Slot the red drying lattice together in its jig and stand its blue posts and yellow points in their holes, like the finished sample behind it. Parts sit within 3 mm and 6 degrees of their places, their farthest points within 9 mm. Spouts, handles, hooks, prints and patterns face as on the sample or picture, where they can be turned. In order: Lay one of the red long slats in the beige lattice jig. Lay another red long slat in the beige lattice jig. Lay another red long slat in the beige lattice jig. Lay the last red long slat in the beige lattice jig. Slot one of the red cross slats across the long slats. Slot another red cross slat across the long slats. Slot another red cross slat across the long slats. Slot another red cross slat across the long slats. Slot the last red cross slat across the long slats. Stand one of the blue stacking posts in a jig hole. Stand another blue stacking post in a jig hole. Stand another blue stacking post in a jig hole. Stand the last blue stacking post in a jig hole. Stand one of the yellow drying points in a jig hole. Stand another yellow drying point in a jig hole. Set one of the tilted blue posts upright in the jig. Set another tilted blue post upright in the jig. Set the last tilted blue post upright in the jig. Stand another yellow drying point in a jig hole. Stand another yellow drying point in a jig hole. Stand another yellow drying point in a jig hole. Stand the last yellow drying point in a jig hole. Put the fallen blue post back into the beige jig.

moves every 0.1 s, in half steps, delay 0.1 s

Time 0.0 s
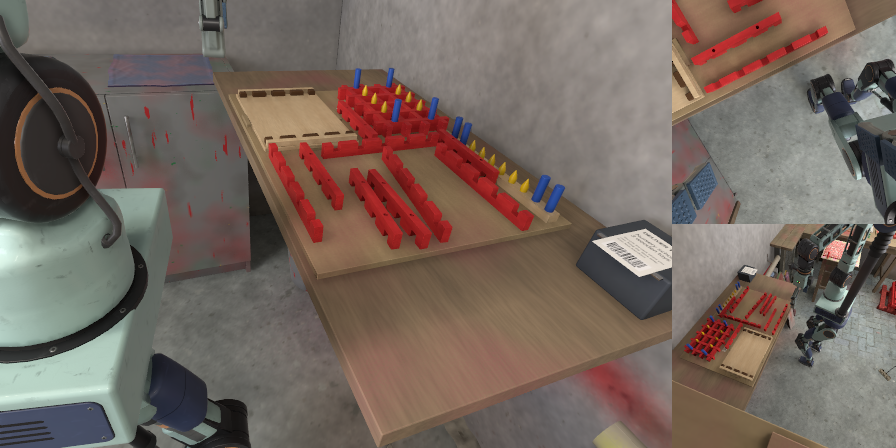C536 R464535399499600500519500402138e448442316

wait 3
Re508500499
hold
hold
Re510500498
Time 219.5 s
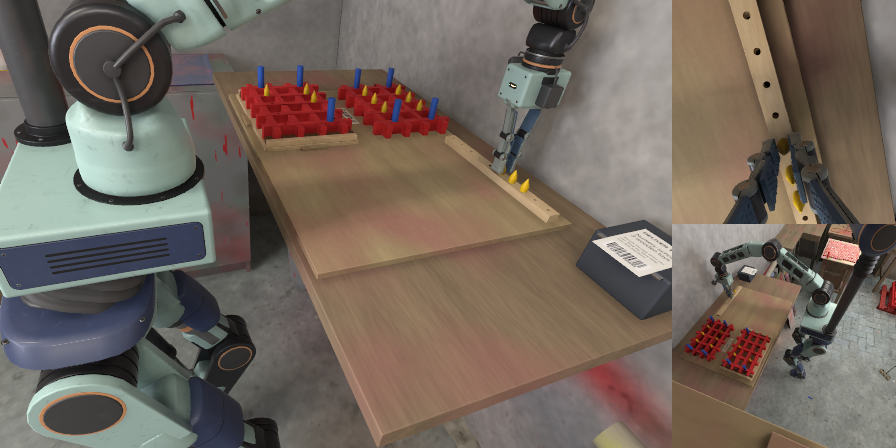C536 R593587437500600500593500537013e522490394

hold
hold
R500494500
R500482500
R498462501
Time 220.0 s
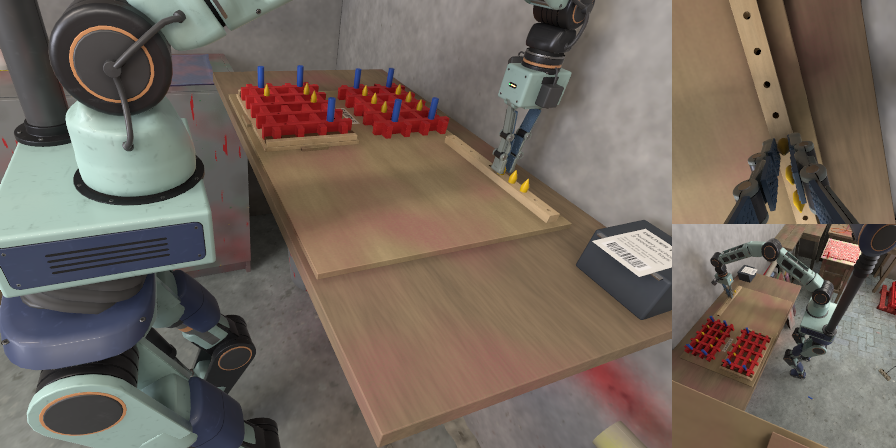C536 R593587437500600500593500537012e522490394

R495444502
R474438511
R444446522
R420462533
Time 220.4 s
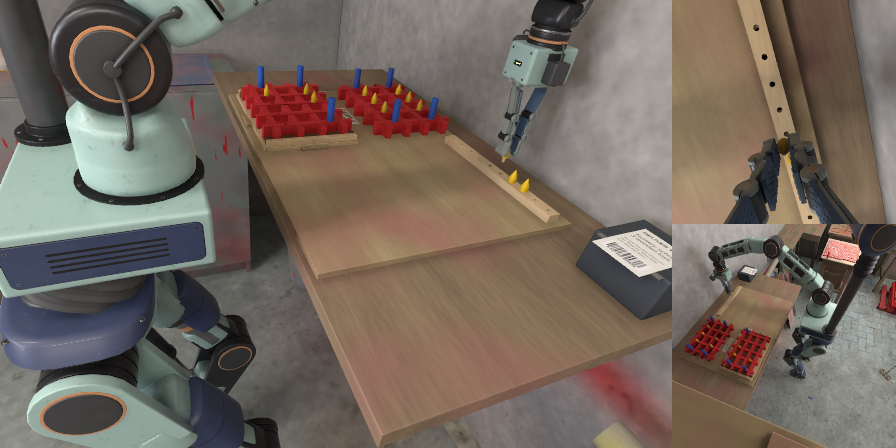C536 R591576438500600500593500537012e519484393

R409476537
R408486538
R407490536
R408492538501500502500
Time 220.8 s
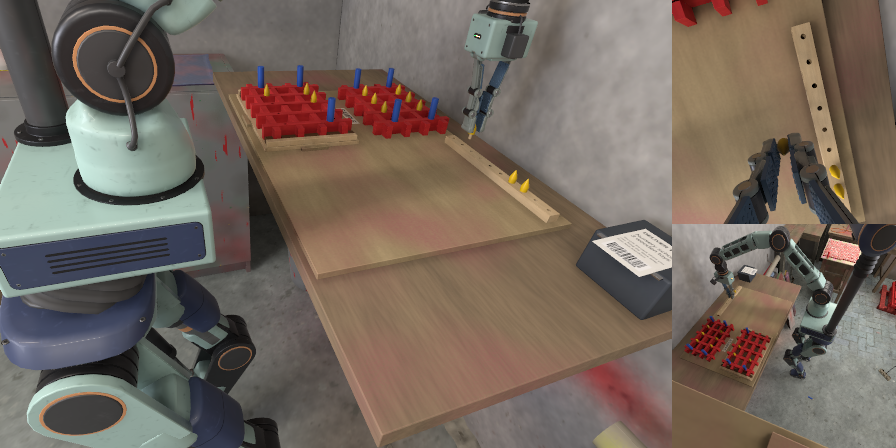C536 R572570446501600500593500537012e508471394

R409492537
R409490537
R409490537
R408492538
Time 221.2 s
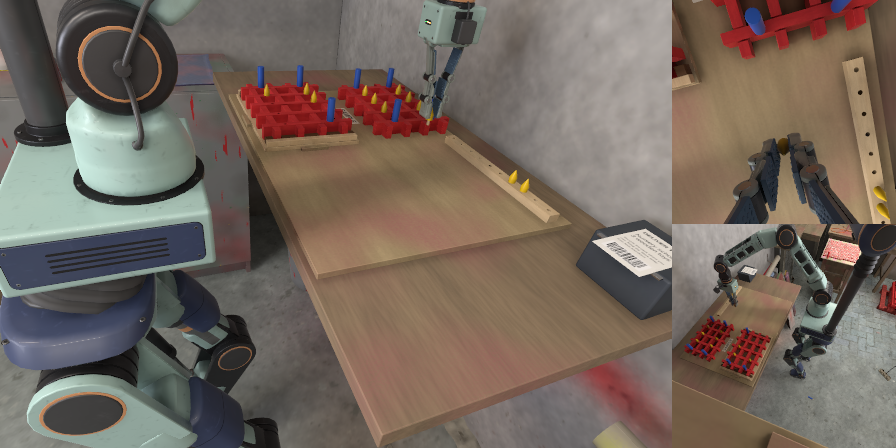C536 R552568454500600500593500537012e497463395

R408492538
R407490536
R409490537
R409492537
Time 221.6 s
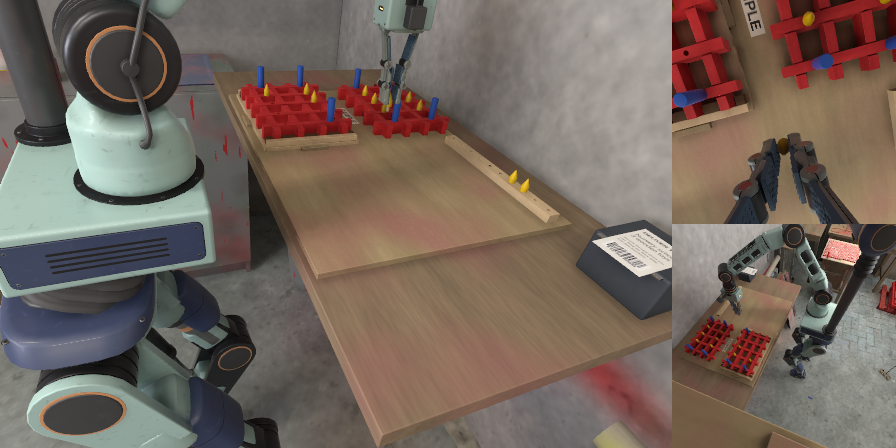C536 R532567462500600500593500537012e488457397

R408492538
R407490536
R408490538
R409492537
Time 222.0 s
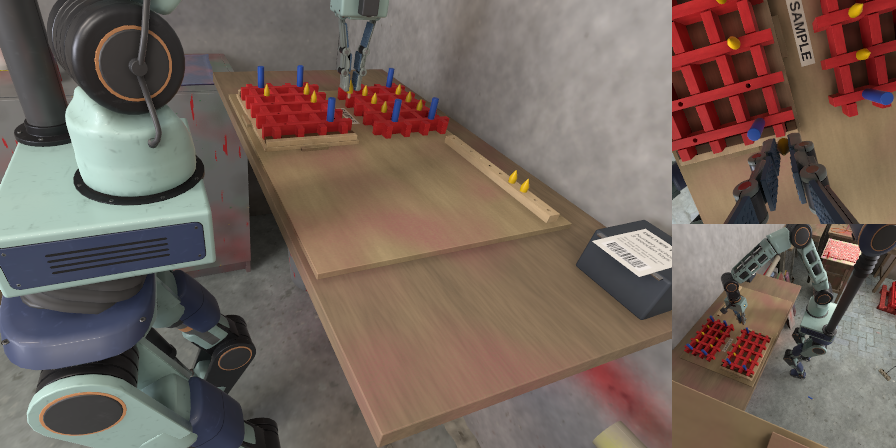C536 R512565470500600500593500537012e479454399

R408492538
R408492538
R408492538
R409502537
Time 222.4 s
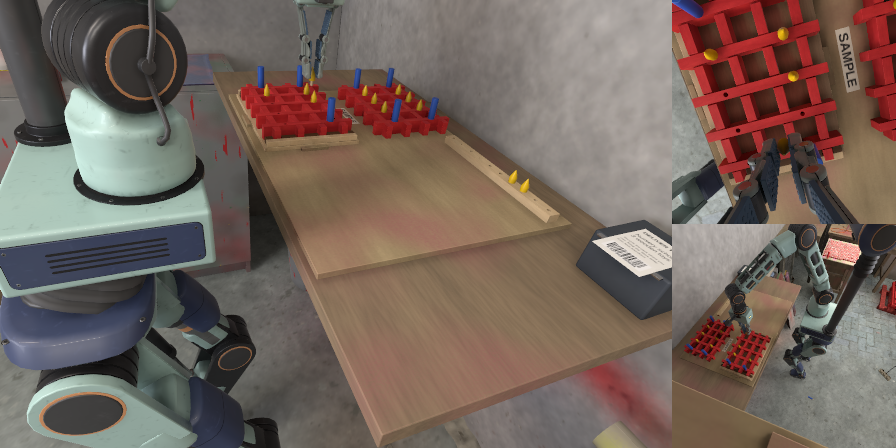C536 R491563478500600499593500537012e473453402

R411518537502500499500
R431536528
R463554514
R489556505501500502500
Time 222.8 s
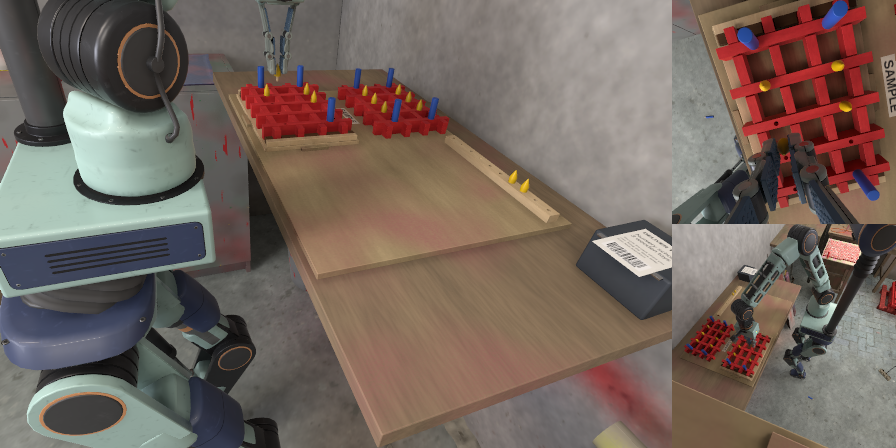C536 R473566485501600499593499537012e468455408

R500542500
R502526499
R500514500
R500506500
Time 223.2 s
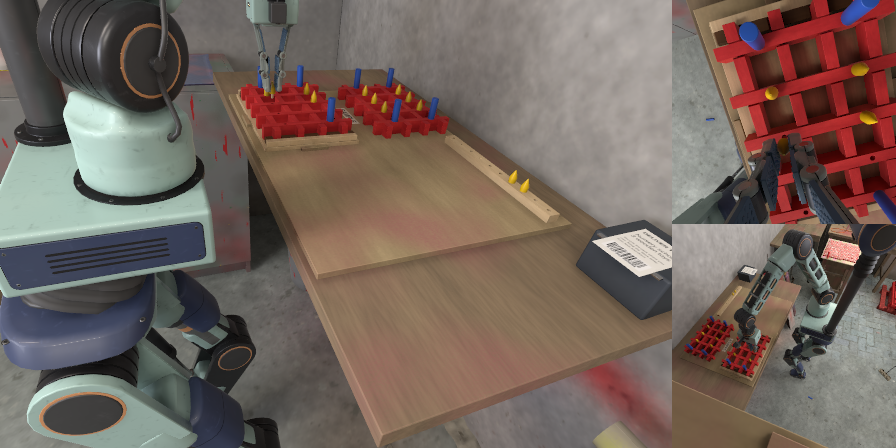C536 R472576485500600500593500537012e470458412

hold
hold
R502506499
R504512498497500499500
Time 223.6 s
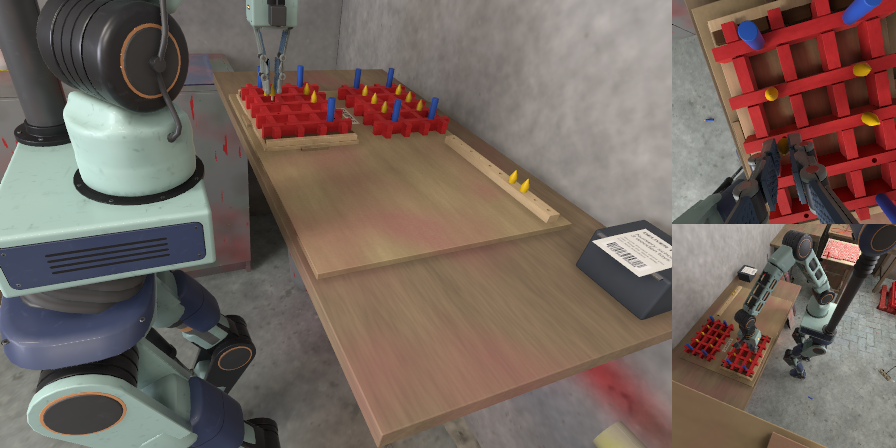C536 R472577486500600500593500537012e470458413

R503514501
R501514502
R500512500
R500514500
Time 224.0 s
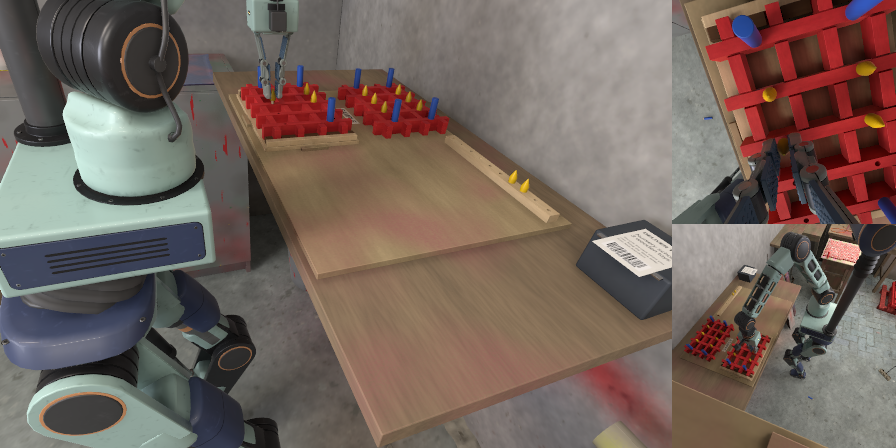C536 R472580485501600499593500537012e471459414

R500514500
R500514500
hold
hold
